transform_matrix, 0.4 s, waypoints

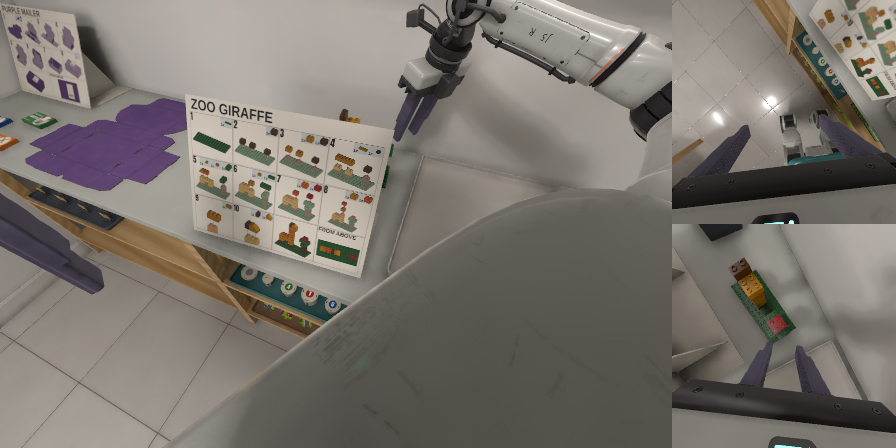R 465 -507 166, 26 -2 -97, -8 -100 -1, 42. L 346 138 295, 0 0 -100, 0 -100 0, 128. Base. Head -37 52. Camera 130 -46 500, 49 -37 -78, -60 -80 0
right matrix: 0.963 -0.082 0.257 0.465 -0.081 -0.997 -0.016 -0.507 0.257 -0.005 -0.966 0.166; gripper: 0.042
left matrix: 1.000 0.000 -0.002 0.346 0.000 -1.000 -0.001 0.138 -0.002 0.001 -1.000 0.295; gripper: 0.128
base: 0.000 0.000 0.000
head: -0.648 0.902

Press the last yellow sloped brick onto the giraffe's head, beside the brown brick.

right matrix: 0.909 -0.369 0.193 0.411 -0.362 -0.929 -0.075 -0.530 0.207 -0.002 -0.978 0.150
left matrix: 1.000 0.000 -0.001 0.346 0.000 -1.000 -0.001 0.138 -0.001 0.001 -1.000 0.295
head: -0.647 0.901
